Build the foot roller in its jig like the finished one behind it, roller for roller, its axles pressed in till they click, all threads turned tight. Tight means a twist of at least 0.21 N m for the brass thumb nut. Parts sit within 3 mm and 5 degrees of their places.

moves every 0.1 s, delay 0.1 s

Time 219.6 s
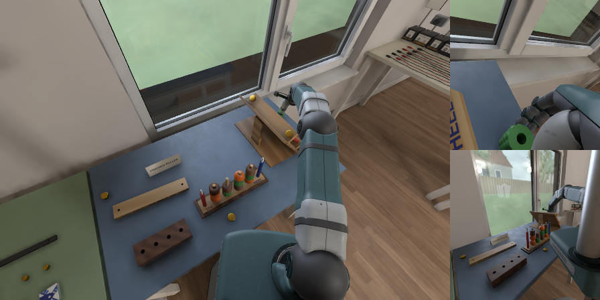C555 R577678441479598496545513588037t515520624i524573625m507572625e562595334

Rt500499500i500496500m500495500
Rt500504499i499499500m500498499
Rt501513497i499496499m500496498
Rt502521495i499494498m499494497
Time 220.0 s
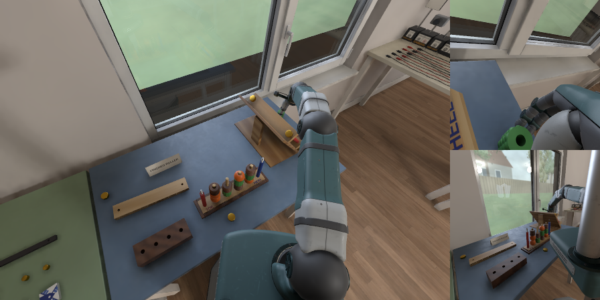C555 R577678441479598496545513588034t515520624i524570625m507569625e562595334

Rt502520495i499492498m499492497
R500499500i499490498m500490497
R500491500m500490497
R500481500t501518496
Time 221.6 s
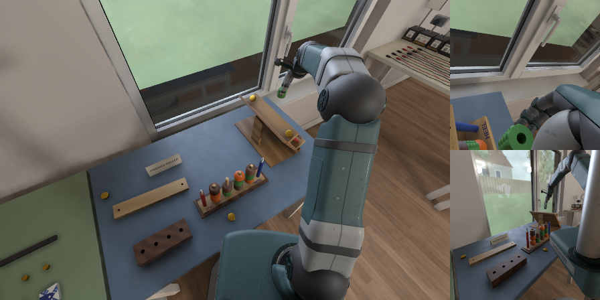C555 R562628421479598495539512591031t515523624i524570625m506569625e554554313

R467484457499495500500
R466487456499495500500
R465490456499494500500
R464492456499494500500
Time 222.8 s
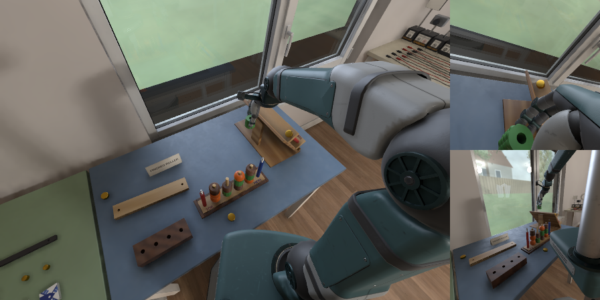C555 R520619365482598489510513599031t515523624i524570625m506569625e544529264

R464503457500489500500
R466504460500489501500
R473504469499491501500
R481503479499494500500
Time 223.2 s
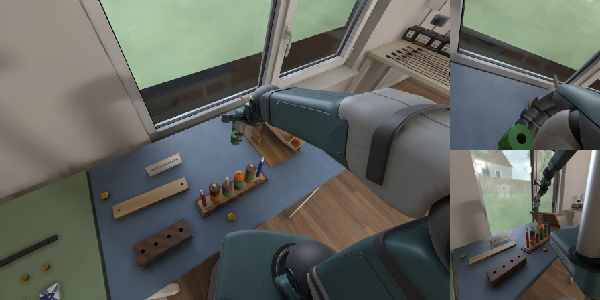C555 R507620348484598487494512599031t515523624i524570625m506569625e546528251

R488501490
R494500497
hold
hold
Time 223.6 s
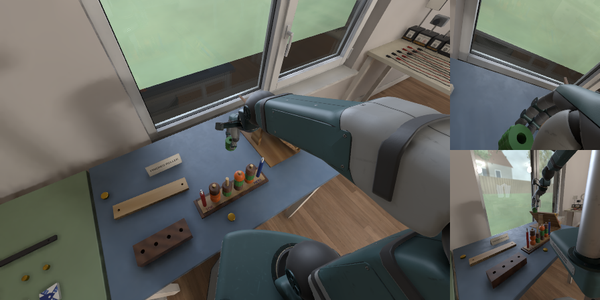C555 R504621344484598485491513599031t515523624i524570625m506569625e547528248

R499499500500500500500
hold
hold
R499499500
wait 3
B496500500
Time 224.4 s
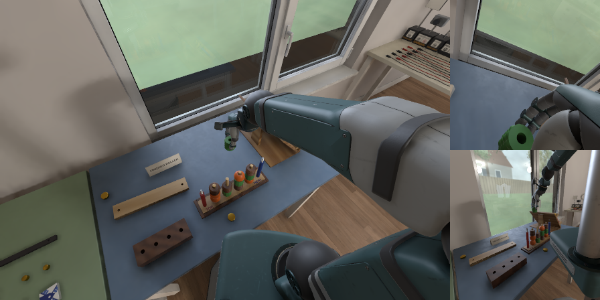C555 R503620344484598485490513599031t515523624i524570625m506569625e547528249

B483500500
R500500499 B468500501
Rt500518496m500491497 B458500501
B458500501
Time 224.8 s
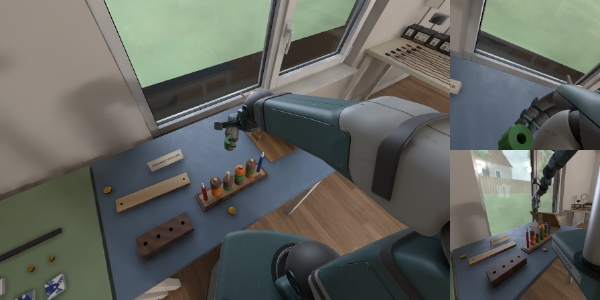C555 R503621344484598485490514599031t515523624i524570625m506569625e547528251

B468500500
B484500500
hold
hold
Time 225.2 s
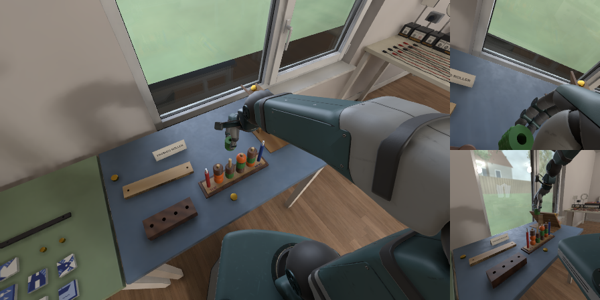C555 R503620344484598485490513599031t514523624i524570625m507569625e547528249

hold
hold
Rt502519495
hold
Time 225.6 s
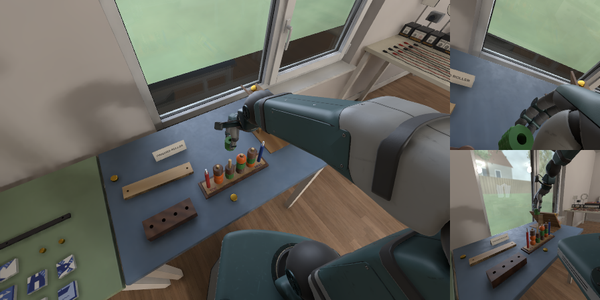C555 R503621344484598485490513599031t514523624i524570625m507569625e547528249

hold
R500510500
R501521500
R501530500
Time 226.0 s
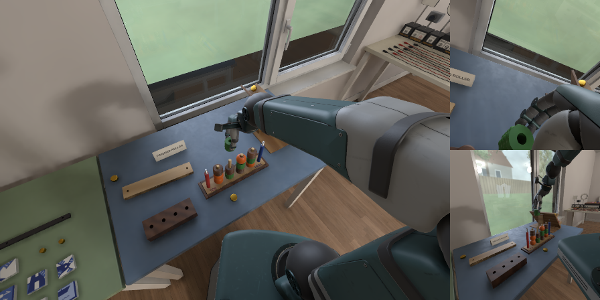C555 R503623344484598485490513599031t514523624i524570625m507569625e547528250

R501533500
R501531500
R501527500t503519496
R501520500
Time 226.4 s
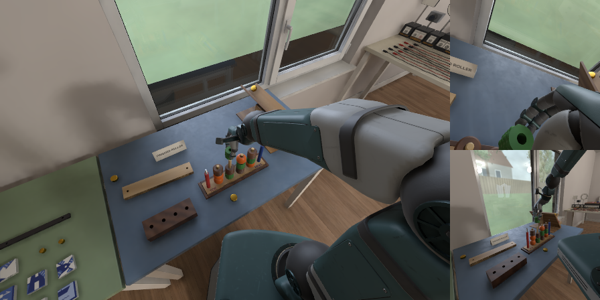C555 R504636344484598485490513599031t514523624i524570625m507569625e544528257

R501514500
R501511500
R500510500
R500512500
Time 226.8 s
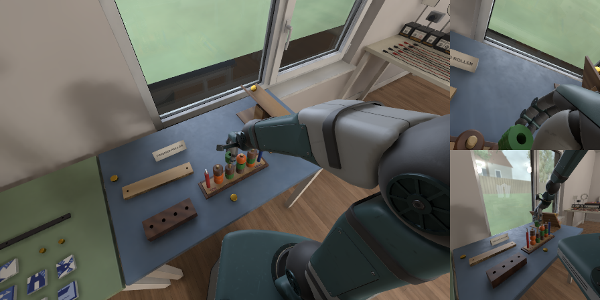C555 R504643344484598485491513599031t515523625i524570625m507569625e542529262

R500516500
R500519500
R500521500
R500518500
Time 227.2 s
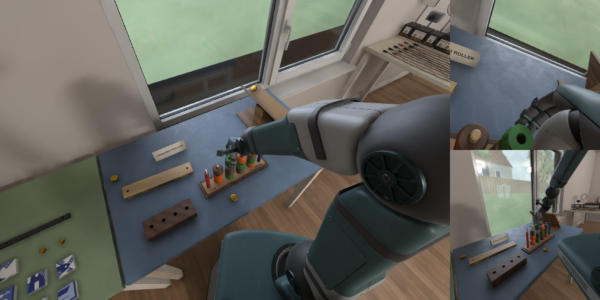C555 R504650344484598485491513599031t515523625i524570625m507569625e540530267

R500514500
R501508500
hold
hold
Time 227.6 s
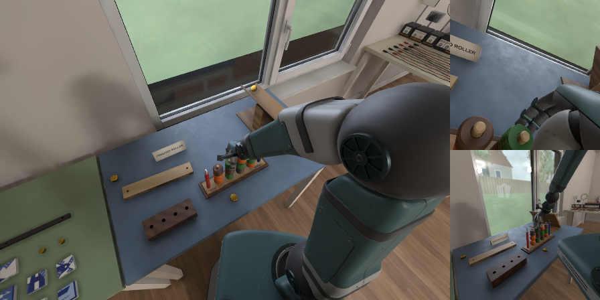C555 R504655344484598485491513599031t515523625i524570625m507569625e538531272

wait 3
R500500500
hold
hold
R500499500t501510498i499495499m500495499
R500496500t501500500i500499500m500499500
R500488500t500498500i500502500m500502500
R500481500t500496500i500504500m500504500
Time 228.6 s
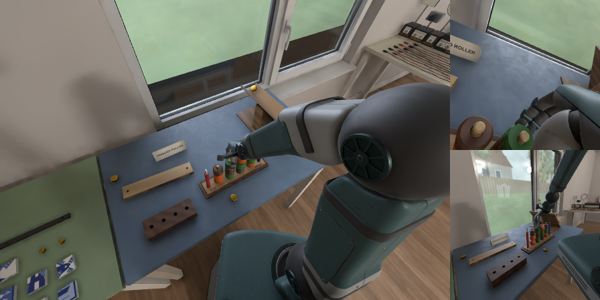C555 R504654344484598485491513599032t515522625i524571625m507570626e538531272

R500477500t500491500i500511500m500511500
R497478500t500482500i500519500m500519500
R487480499500498501500t500485500i500514500
R475481499501495502500m500509499
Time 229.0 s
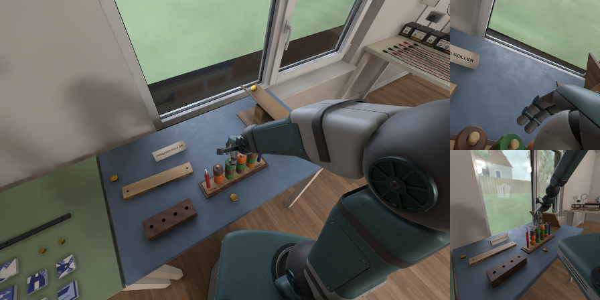C555 R503646344484598485491513599053t515513625i524581626m507580626e541529265

R462484499502493503500t500497500
R452487498502492504500
R447491497502492504500
R445494497502492505500
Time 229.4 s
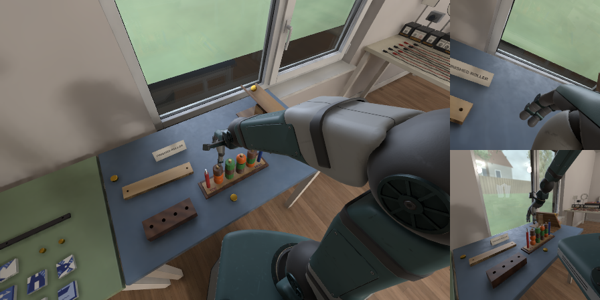C555 R489639344482597486481511598070t515504625i524589626m507589625e540529263

R444498497502492505500
R444502497502493505500
R445506496501494505500
R445509496501494506500
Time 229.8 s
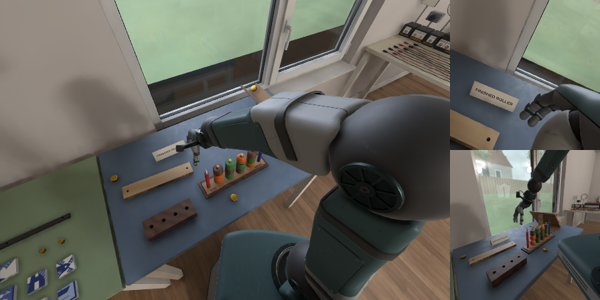C555 R467637343478597486470507595070t515504625i524589626m507589625e533531269

R447513496501495506500
R449518497501495505500
R452525497501496505500
R456532497501497505500
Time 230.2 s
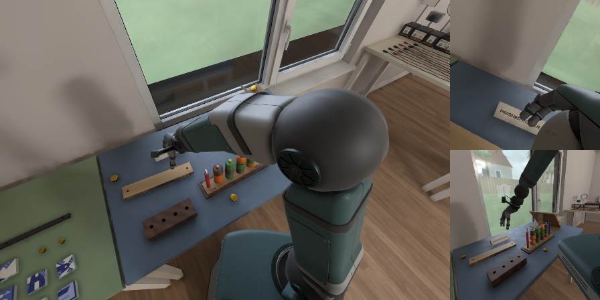C555 R445642342473595486462503593070t515504625i524589626m507589625e521536277

R463539497500498504500
R472544498500498503500
R482547499501499503500
R491544499
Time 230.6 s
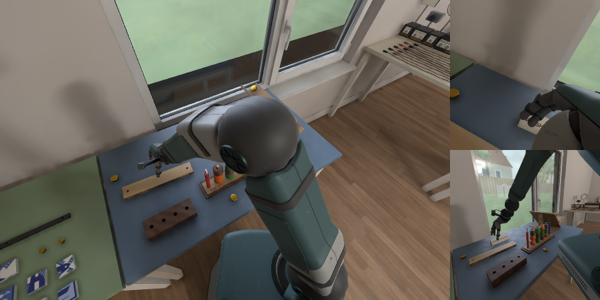C555 R429658341469594484458501591070t515504625i524589626m507589625e507545285

R497534500
R500523500
R501514500
R501507500
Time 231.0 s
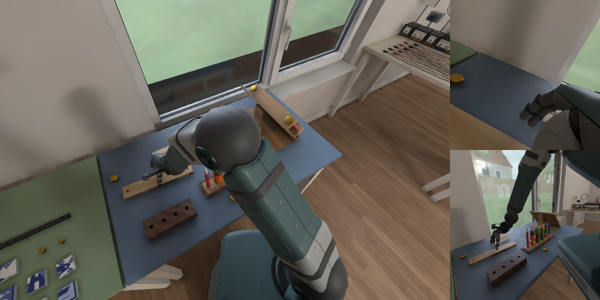C555 R427672341467593485458500591070t515504625i524589626m507589625e499553291

R501503500
hold
R500500500
hold
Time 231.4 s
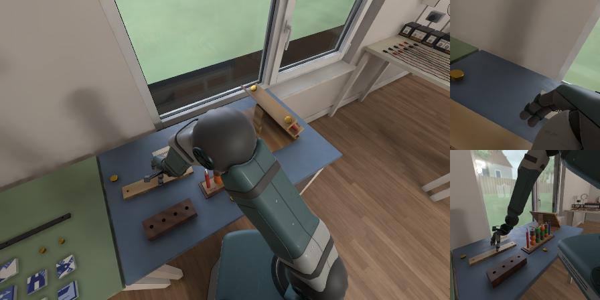C555 R427675341467593485458500591070t515504625i524589626m507589625e498555292

R500501500
R500507497
R500514495500499500500
R500517496
R500515499
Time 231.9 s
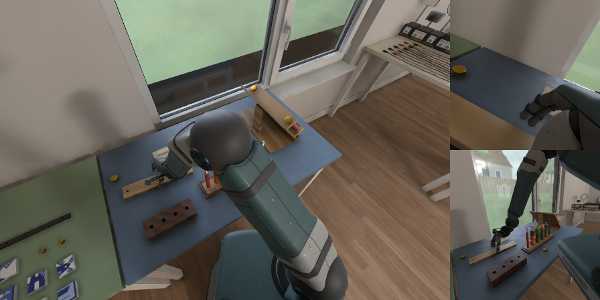C555 R427679339467593485457500590070t515504625i524589626m507589625e497556292

R500509500
hold
hold
hold
Rt500502500i500496500m500495501
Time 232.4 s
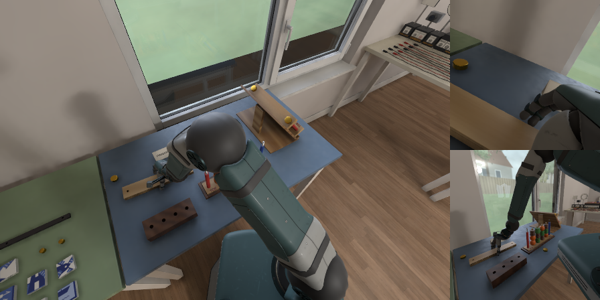C555 R427682339467593485457500590070t515504625i524589626m507589625e495559294

hold
Ri500496500m500495501
Rt500502500i500496500m500495500
Ri500495500m500495500
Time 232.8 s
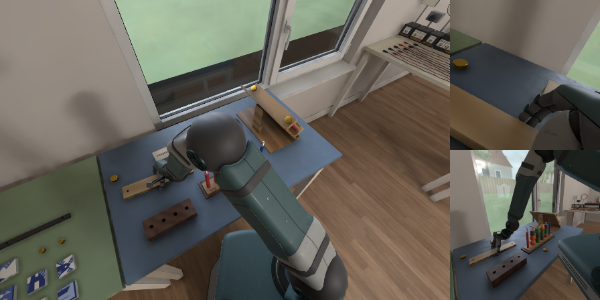C555 R427682339467593485457500590065t515505625i524585626m507585626e495559294

Rt500502500m500494500
Rt500503500i500495500m500494500
Ri500495500m500500499
Ri500495500
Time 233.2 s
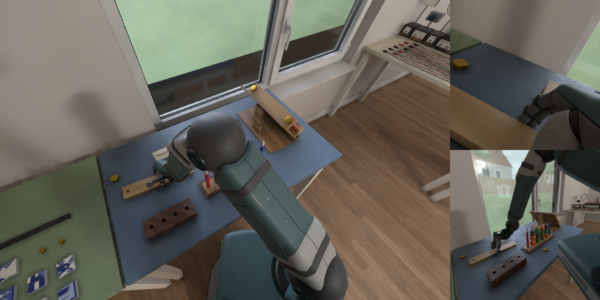C555 R427682339467593485457500590056t515508625i524579626m507579626e495559294

Rt500503500i500494500
Ri500500499
Rt500501499i500499499m499499500
Rt500505500i499497500m499496500
Rt501510499i499493499m500494499
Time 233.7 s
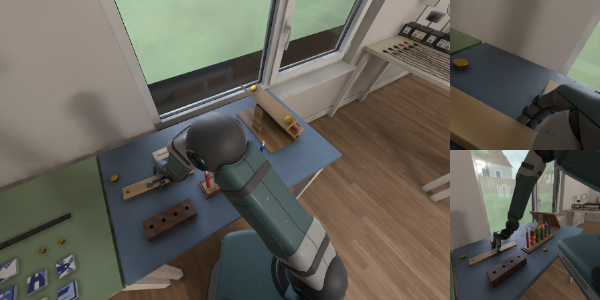C555 R427682339467593485457500590055t515509624i524578625m506581625e495559294

R500500499501497498500t501511499
R498500498504493496500t501512499i499491499m500495499
R497499497507489494500t500512499
R497499496508487493500
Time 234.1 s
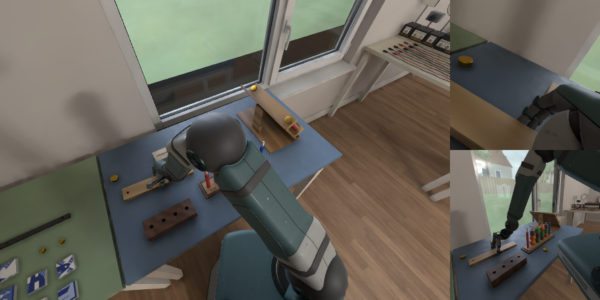C555 R426682339472595486451498587051t516510624i524577625m506577624e495559293

R497499495508486492500
R497500495508485492500t498512499i500491499
R497500495508485492500
R497500495508485493500
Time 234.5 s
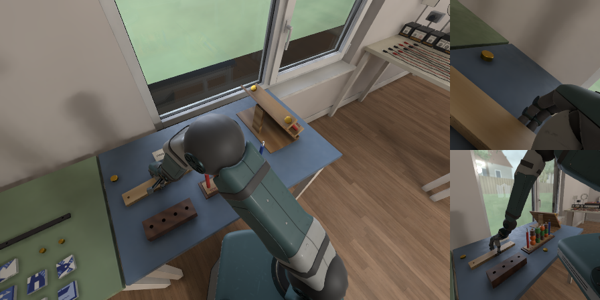C555 R426682338483598492436495577051t517510624i523577626m506576624e494558292

R497500495508485493500
R497500494508485493500t496512499
R496500494508485493500
R496501494508485493500
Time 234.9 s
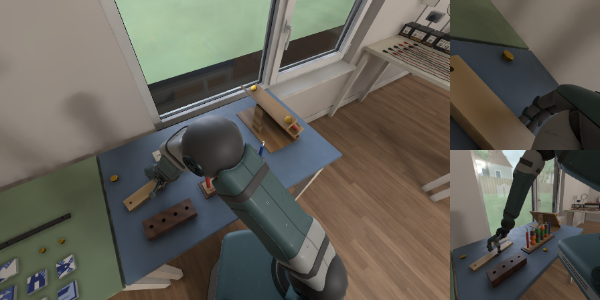C555 R426682336496600503420495559051t517510624i524577626m506576624e494558291

R497501494508485493500
R498500494508485493500
R497500494507486493500
R497500495506488494500t496512499m500497500
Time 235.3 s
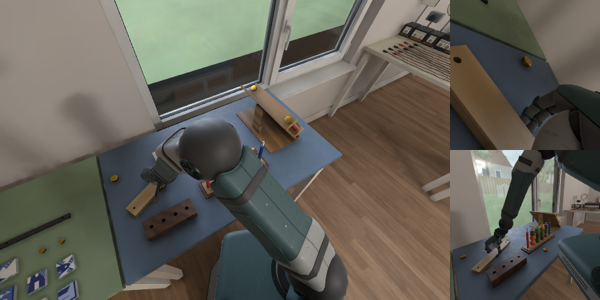C555 R425682335504599515409498540052t516510624i524577626m506576624e493558290

R498501496505491496500
hold
hold
hold
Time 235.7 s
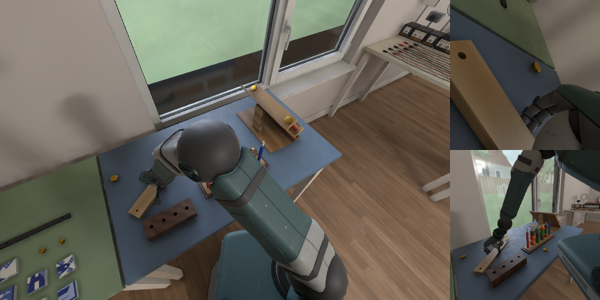C555 R424682334506598521405500531052t515510624i524577626m506576625e492558289

Rt498521497i499487498m500493498
R499500499499501500500t500532494i499481496m500487496
R500500500496505501500t500534493i499480496
R500499501494509502500t501535492i498479495m500485496
R500496501494508502500
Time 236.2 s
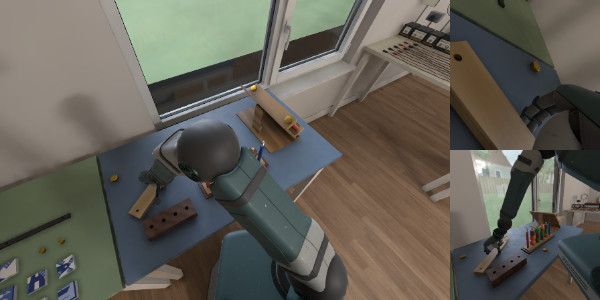C555 R424682334506598518406500534050t513511624i525576626m506576625e492558289

R500491501497505501500t504535493
R500486500
R500482500t506535493
R500474500500500500500
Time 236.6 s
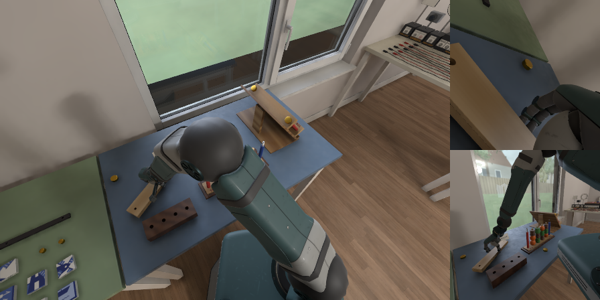C555 R425679334506599512409500542050t511511624i524575625m507576625e494556288

R501467500
R502468500
R505474501500501500500t506536492
R515476503500502500500
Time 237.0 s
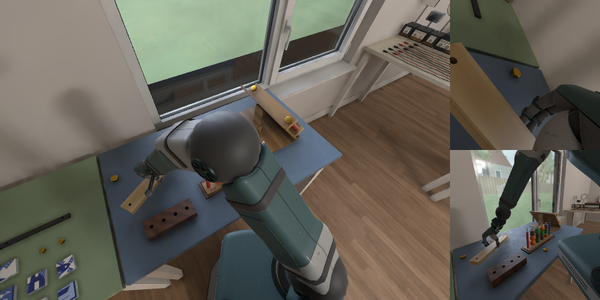C555 R425667334505599512409500542050t512511624i524575625m507575625e499550285

R528474504500504500500
R539473506500506500500
R545474507500507500500
R548475508500508499500
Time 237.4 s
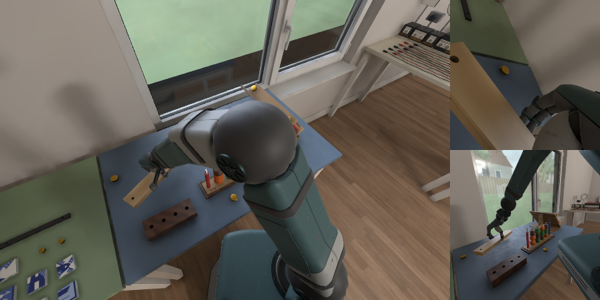C555 R435656336506599512412499547050t514510624i524576625m507575625e509542281

R550476508500508499500
R551477508500509499500
R551478508500510499500
R552478509500510499500t505536492
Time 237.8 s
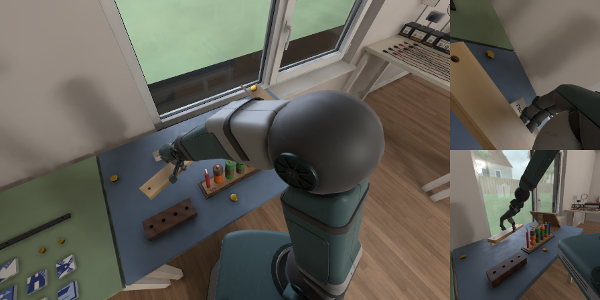C555 R455646338507599511418499557050t514510624i524576625m507575625e524534274

R553479509500511499500
R553479510500511500500
R552480510500512499500
R553480510500512499500
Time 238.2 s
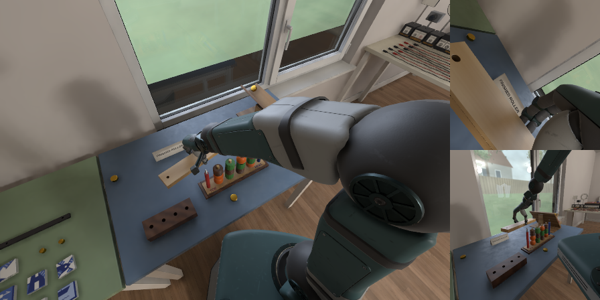C555 R473639341508599510426500567050t515510625i524576625m507575625e536530264

R553480510500513499500
R551481509500513499500
R547483508500512499500
R536487507500509499500
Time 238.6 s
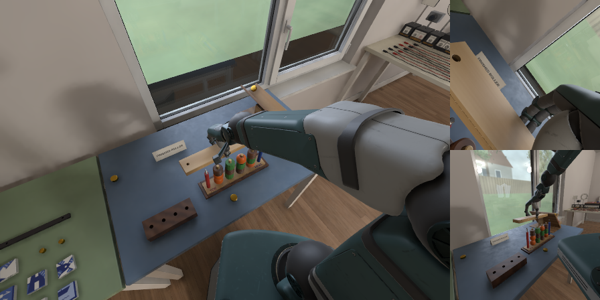C555 R497630345510599508441500581050t515510625i524576625m507575625e545528254

R526491505500506499500
R517495504500504499500
R510497503
R505498502500501500500
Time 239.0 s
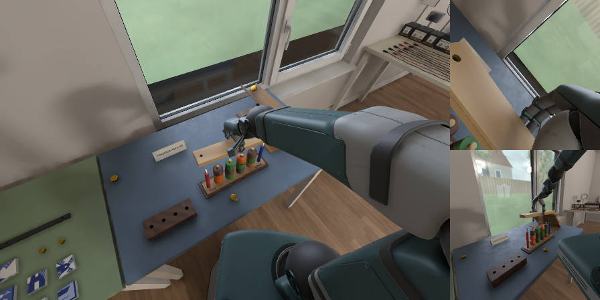C555 R508626346511599507449500586050t515510625i524576625m507575625e547528249

R502499501
hold
hold
R500509500501498499500
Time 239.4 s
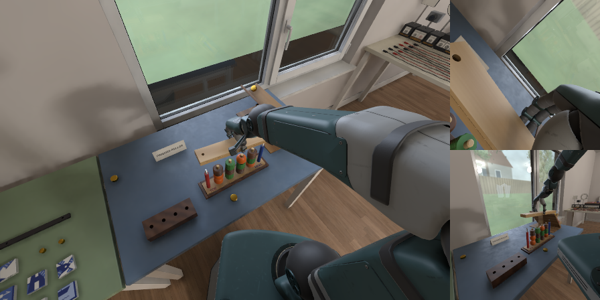C555 R509625347511599507450500587050t515510625i524576625m507575625e547528249

R499519500502496498500
R498525501502496498500
R499526501502496498500
R499522500
